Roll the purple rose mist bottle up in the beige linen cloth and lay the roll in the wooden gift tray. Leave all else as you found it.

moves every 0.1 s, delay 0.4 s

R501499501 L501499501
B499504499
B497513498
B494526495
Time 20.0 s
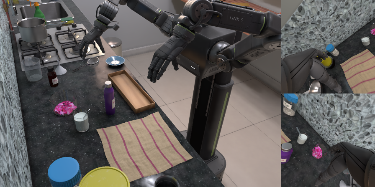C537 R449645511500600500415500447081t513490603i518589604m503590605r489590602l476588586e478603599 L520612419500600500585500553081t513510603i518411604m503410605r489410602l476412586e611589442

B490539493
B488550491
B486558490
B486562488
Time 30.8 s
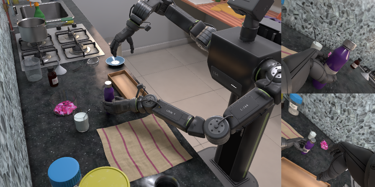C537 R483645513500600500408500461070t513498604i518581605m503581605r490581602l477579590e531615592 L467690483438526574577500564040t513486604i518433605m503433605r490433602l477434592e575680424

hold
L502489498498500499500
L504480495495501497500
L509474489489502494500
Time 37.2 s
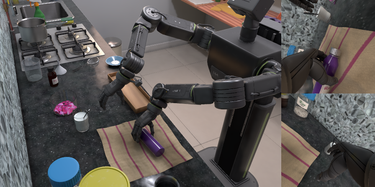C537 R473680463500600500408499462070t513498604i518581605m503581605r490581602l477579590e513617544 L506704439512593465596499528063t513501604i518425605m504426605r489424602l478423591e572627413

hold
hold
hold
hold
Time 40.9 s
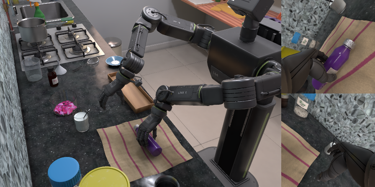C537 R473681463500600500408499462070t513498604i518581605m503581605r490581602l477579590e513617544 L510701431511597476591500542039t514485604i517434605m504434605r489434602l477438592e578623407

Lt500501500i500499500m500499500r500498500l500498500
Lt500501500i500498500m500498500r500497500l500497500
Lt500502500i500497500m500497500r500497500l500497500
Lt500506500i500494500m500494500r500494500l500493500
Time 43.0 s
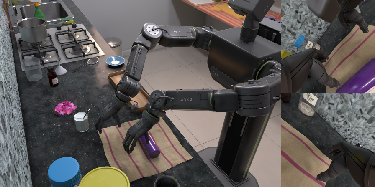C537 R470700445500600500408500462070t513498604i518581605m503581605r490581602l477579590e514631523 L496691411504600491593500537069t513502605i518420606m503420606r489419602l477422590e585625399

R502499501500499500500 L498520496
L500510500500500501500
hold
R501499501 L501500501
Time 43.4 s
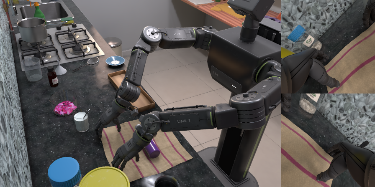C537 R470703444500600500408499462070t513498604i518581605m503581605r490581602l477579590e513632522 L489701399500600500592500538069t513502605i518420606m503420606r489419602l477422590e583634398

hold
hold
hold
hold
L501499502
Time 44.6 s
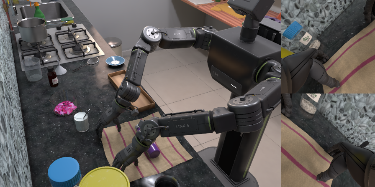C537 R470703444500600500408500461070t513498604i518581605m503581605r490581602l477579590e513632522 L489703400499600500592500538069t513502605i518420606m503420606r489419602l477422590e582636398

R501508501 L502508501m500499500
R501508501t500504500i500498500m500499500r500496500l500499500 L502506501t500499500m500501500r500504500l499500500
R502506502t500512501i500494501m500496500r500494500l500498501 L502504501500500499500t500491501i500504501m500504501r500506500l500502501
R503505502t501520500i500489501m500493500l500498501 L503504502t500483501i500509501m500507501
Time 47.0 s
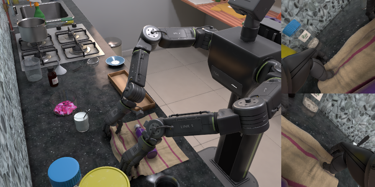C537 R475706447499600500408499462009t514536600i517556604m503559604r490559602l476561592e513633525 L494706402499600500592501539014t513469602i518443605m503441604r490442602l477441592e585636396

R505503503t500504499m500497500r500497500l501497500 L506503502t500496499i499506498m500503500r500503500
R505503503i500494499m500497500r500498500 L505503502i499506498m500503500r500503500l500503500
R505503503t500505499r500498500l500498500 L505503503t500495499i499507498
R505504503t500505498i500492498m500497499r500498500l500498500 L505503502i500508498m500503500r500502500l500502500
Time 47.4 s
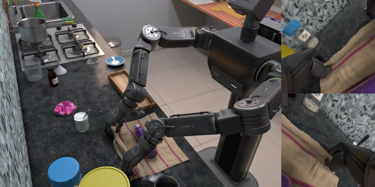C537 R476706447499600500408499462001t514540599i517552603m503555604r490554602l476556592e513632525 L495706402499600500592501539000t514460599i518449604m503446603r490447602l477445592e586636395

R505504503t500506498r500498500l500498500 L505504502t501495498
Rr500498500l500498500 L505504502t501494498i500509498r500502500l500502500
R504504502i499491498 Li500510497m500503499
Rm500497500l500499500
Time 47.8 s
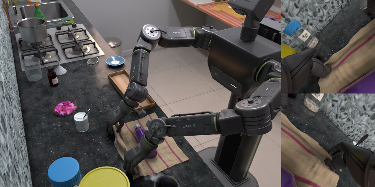C537 R477706448498600499408498462000t514541600i518553604m503552604r490551602l477553592e512632526 L496706403499600500592501539000t514459599i517448604m503448604r490450602l477448592e587635394

Rt500506497l500499500 L502504501t501493497m500504499r500501500l500501500
Ri500490497r500499500 Li499511497r500501500
Rt500507497m500497499l500499500 Ll500501500
Ri500489497 Lr500501500
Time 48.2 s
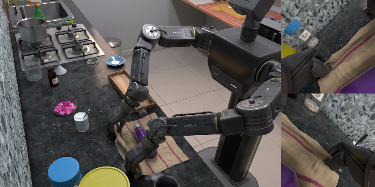C537 R477706448498600499408498462000t514541600i517553605m503552604r490550602l477551592e512632526 L497706403499600500592501539000t514459600i518448605m503449604r490451602l477450592e588635394

Rr500499500 L502504501r500501500l500501500
Rl500499500 Li500512496m501503499l500501500
R502503501t500508497 L502503501t501492496r500501500
R502501501t500508496 L502500501
R498499500m501497499 L498498499
R490497497t500508496i500488497m501496499r500499500l500499500 L491496496
R482494493 L482494492
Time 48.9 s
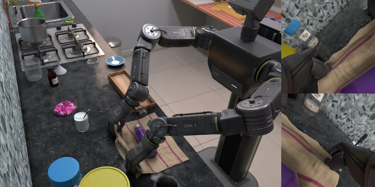C537 R478706448498600499408498462000t515541600i517553605m503551604r490548602l477550592e512632526 L497705403499600500592501539000t514459600i518448605m504451604r490453602l477452592e588635394

R476492490t500509496m500497499 L476492490l500501500
R473491489t500510496i499489496m500497499r500499500l500499500 L473491489
R473491489 L473491488
R482488493499500501500i499488496r500499500 L482488492499500501500
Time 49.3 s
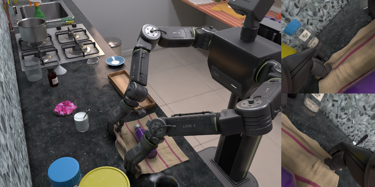C537 R474705446499600500408499462000t514541601i518551605m504549604r490547602l477549592e513632525 L493704401500600500592500539000t515459600i518448605m504451604r490454602l477452592e586636395

R499482500499500502500e501492501 L498482499499500502500
R517474508498500503500t501510495m500497499r500499500l500499500e499477514 L517474507498500504500e516478487
R531468514498499505500e499468522 L532468513497500505500e527470479
R541469518498499505500 L542469518497500506500e534469477
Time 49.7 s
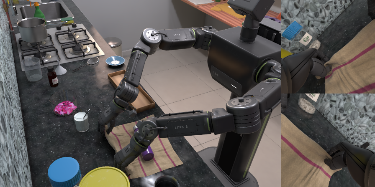C537 R466702443500600500408500462000t514541601i518552606m504549604r490546602l476548592e514635521 L485702398500600500592500538000t515459600i518448605m504451604r490454602l477453592e580638400

R546474520498500505500t500511495 L548474520498500505500e537475477
R549483522498500505500r500499500 L550483521498500505500e537482479
R549491522498500505500 L550491521498500505500
R548498521498500505500i499487495m500497499 L548499521498500505500
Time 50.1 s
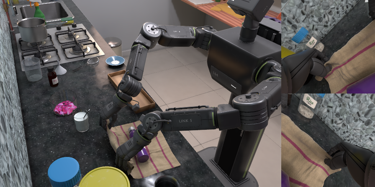C537 R473693446495600498408494461000t515541601i518552606m504548604r490546602l476547592e513626527 L492693401495600497592506538000t515459600i518448605m504451604r490454602l477453592e588630395

R545504519498500505500l501499500 L545505520498500505500
R542510518498500505500e500498504 L542510519498500505500
R538513516498500505500 L538513517498500505500
R535514515498500504500 L535514516499500505500e517509491
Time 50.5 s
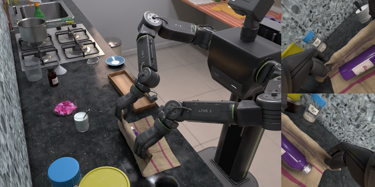C537 R489689453488599495409487461000t515541601i518552606m504548604r490545602l476547592e514619535 L508689407488599494591513538000t515459600i518448605m504451604r490454602l477453592e600625387

R531514514499500504500 L531514514499500504500
R527515512499500503500 L527515512499500503500
R523517510499500503500e499507490 L522517509499500502500
R514519506e500506488 L514520504
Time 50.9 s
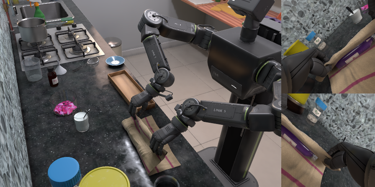C537 R501692458482598492410481462000t515541601i519552606m503547604r490545602l477546592e513619536 L521692413482598492590520538000t515459600i518448605m504451604r490454602l477453592e608628383

R503522502e500508488 L504522498500500501500
R492522498 L494522492
R484519495 L487518489
R481513494 L484512488
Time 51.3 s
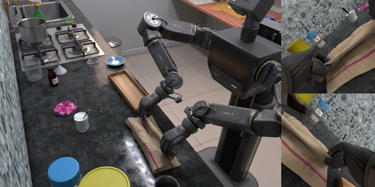C537 R509698461479597491410477462000t515541601i519552606m503547604r490545602l477546592e513621533 L528698416479597491590523538000t515459600i518448605m504451604r490454602l477453592e611632381

R481508494 L483507488
R484504495t500509496i498488496m500499500r500501500l500501500 L486504490t500493497i499510496m500502499l500499500
Rt499499500i498493498m500502501r500504500l499504500 L492502494t499502501i499505498m500499500r500497500l500496500
R495501500t498488502i499500499m500506501r500508500l499508500 Lt498512504i499500500m499496501r500493500l500494500
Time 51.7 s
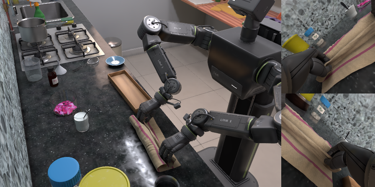C537 R505705459479597491410477462000t515541601i519552606m503547604r490545602l477546592e513625531 L524705412478597491590523538000t515459600i519448605m504451604r490454602l477453592e610636382

Rt498484503i500502499m500507501r500508500l500508500 Lt497516504i499498500m499495501r500493500l500493500
Rt498484503l500506500 Lt497515503i499496501
Rt498484503 Lt498514503
Rt498484502 Lt498513502i500499500
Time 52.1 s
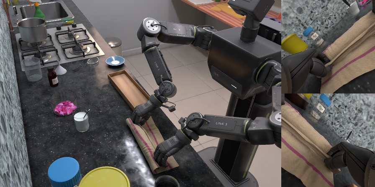C537 R501705458479597491410477462000t514539602i518550605m503549605r490548602l477550592e512626531 L522705410478597491590523538000t515462602i518450604m504450604r490451602l477449592e608636382

Rt498484502 Lt498513502
Rt498485502 Lt498513502
Rt499490502i500501500r500499500l500499500 Lt498513502
Rt500501501i499498500m500498500r500496500l500495500 Lt498514502
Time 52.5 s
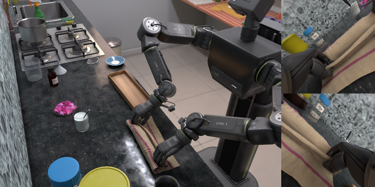C537 R501705458478597491410477462011t513530603i518554605m503554605r490554602l476555592e512626531 L522705410478597491589524538011t513470603i517446605m503446605r490446602l477445592e608636382

Rt501508499i499495499m500497499
Rt501514496i499492498m500495498 Lt499514502
Rt501511496r500497500 Lt500503501i500501500r500504500l500504500
Rt500503499i500498499l501498500 Lt501496499i500503499m500502499r500505500l500505500
R502494501t500499501i500499500m500500501l500499500 L502497501m500501500r500504500l500504500
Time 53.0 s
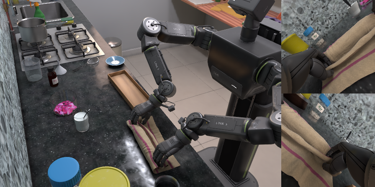C537 R501705458479597491410477462012t513529603i518553605m503553605r490552602l476553592e512626531 L521705410478597491589524538014t513473603i518447605m503446605r490446602l477445592e608636382

R503485501t499494502i500502501m500503501r500503500l500503500e502488502 L503487502t500500501i500499500m501500500r500499500l500499500e502491501
R504472502t499488503i501505501m500506501r500507500l500507500e504479506 L503472503t500505502i500496501m500497501r500495500l500494500e506482500
R506459504t499488503i501507501m500506501r500508500l500507500e506472511 L504457505499501501500t499506502r500494500e509475500
R508453511498500497500t500489502i500507501m500506501r500507500l500507500e505471524 L495455512499504503500e503477503
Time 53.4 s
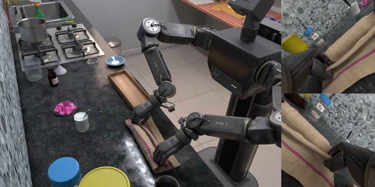C537 R501706458479597491410477462000t514537601i517549604m503549603r490548602l477550592e512626531 L522705410478597491590523538011t513472603i518448605m503447604r490450602l477448592e608636382

R508455520495499492500t500488501i500510501m500509501r500510500l500510500e504475542 L478463521498509506500i500499500m500499500l500498500e488485506
R507465531491499487500t500485500i500513500m500513500r500510500l500513500e502485559 L460478529498514509500r500499500e473496511
R505477538489498483500t500483500i500516500m500516500r500516500l500514500e502496570 L448491534497517511500e463507515
R505485542488498482500t500481500i500518500m500518500r500517500l501514498e505505574 L444499535497517512500e460514516
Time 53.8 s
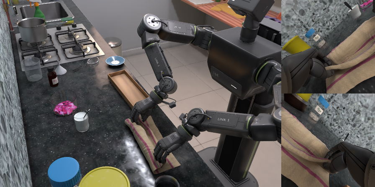C537 R502696459479597491410477462016t513526604i518554605m503555605r490555602l477556592e514618535 L522696411478597491590524537017t513475605i518445605m503445605r490446602l477444592e611630382

R506489541488498482500t500485500i500515500m500515500r500516500l501511498 L445502535497517513500e462519517
R507491536489498484500 L452502531498515512500e466520517
R506493528491499487500e510516550 L463502524498513510500e475517515
R504496518495499491500m500501500l500503499e507514533 L476502516499509507500
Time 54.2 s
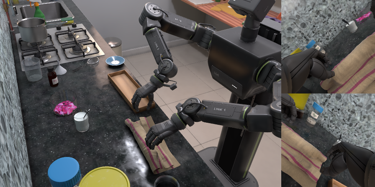C537 R505685470496598480408488462054t513507605i518573606m503573606r490572603l476573592e515615556 L507689421466594493591535520019t512476605i518445605m503444605r490444602l477442592e601629386

L488501508
hold
hold
R502499500500500500500
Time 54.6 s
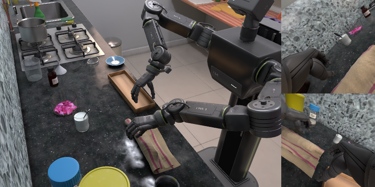C537 R507682479510595470408498462072t513497605i518582606m503582605r490582602l477580590e518619575 L493689429456589496589545507019t512476605i518445605m503444605r490444602l477442592e591634391

hold
Lt501501500i500499500
Lt513495499i501491501m500496501r500499500
Lt533480493i502470499m500476504r499490502l499496500
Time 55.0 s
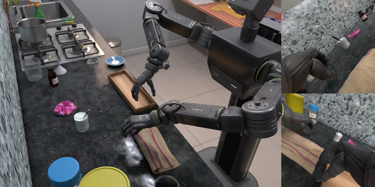C537 R508682480513594469408500461072t513497605i518582605m503582605r490582602l477582589e518620576 L491689431453588497588547504019t512476605i518445605m503444605r490444602l477442592e590635392

R501500500 Lt542464480i503450488m500449497r498465500l495485498
Lt531453467i504450480m500438484r497451492l492470492
Lt504451462i503465479r497446478l491463484
Lt492467474i502482486m501478486
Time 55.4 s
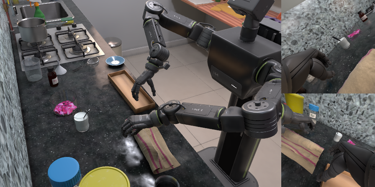C537 R508682480513594469408500461072t513497605i518582605m503582605r490582602l477582589e519620576 L491689431453588497588547504021t519475605i518440606m503442606r490444602l477442592e590635392

Lt491484488i501491492m501491492r499484487l498486490
Lt493495497m500493493r499496495l500493494
L501501500i500498498m500495495r499498497l500495495
L501509500i500500499r500499498
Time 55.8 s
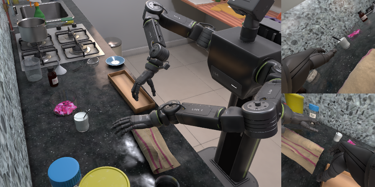C537 R508682480513594469408500461072t513497605i518582605m503582605r490582602l477582589e519620576 L491689431453588497588547504028t557423569i522385587m503379594r486388592l468409582e590635392

L501519500
L501531500l500501500
L501539500
L501542500
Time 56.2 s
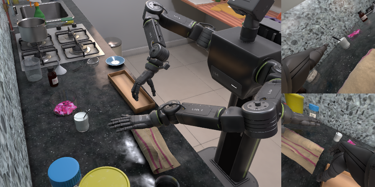C537 R508682480513594469408500461072t513497605i518582605m503582605r490582602l477582589e518620576 L491690431453588497588547504025t547413562i523379581m504371586r485379582l467397573e590636392

L501541500l499498497
L502533500
L503523500
L511511504
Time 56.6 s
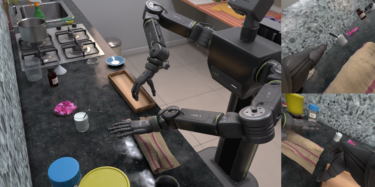C537 R508682480513594469408500461072t513497605i518582605m503582605r490582602l477582589e519620576 L491700431453588497588547504025t547413562i523380581m504371586r485379582l467399575e589645392

L521503508t499500500
L531502512
L537502515
L540502517
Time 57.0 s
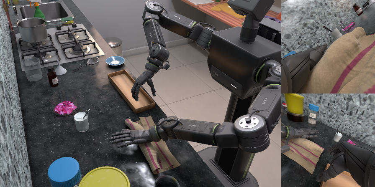C537 R508682480513594469408500461072t513497605i518582605m503582605r490582602l477582589e519620576 L491710431453588498588547504025t547413562i523380581m504371586r485379582l467399574e590652393

L542502518t501500501
L543503518
L543502518t500500501
L543502518t501501501
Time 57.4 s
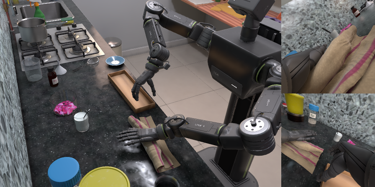C537 R508682480513594469408500461072t513497605i518582605m503582605r490582602l477582589e518620576 L501709435454589498589546504024t545412562i523380581m504371586r485379582l467399574e595653389

L543503518l500501500
L543503518t502502501
L543502518l500498497
L543501518t501500500
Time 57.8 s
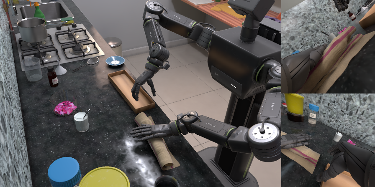C537 R508682481513594469408500461072t513497605i518582605m503582605r490582602l477582589e518620576 L516709441453588498588547504024t546412562i523380581m504371586r485379582l467398574e601657386

L542501518t500499500l500497496
L538501515
L532501513l500499498
L521501509l500500498
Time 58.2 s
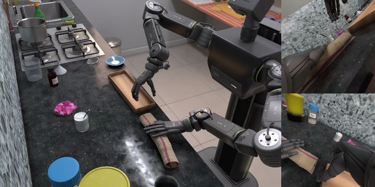C537 R508682480513594469408500461072t513497605i518582605m503582605r490582602l477582589e518620576 L528710446453588497588547504026t547414563i523380581m504371586r485379582l467398574e606661385

Ll500500498
Ll500500498
Ll500500498
Ll500500498
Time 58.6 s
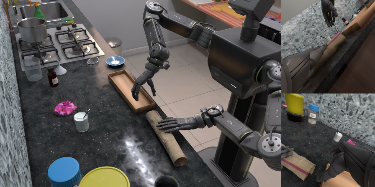C537 R508682480513594469408500461072t513497605i518582605m503582605r490582602l477582589e518620576 L540710451453588497588547504025t547413563i523380581m504371586r485379582l467396571e610665385

Ll500500497
L498497498l500499496
L493491493l500499496e499487496
L486482485l500500499
L479473476l500501502
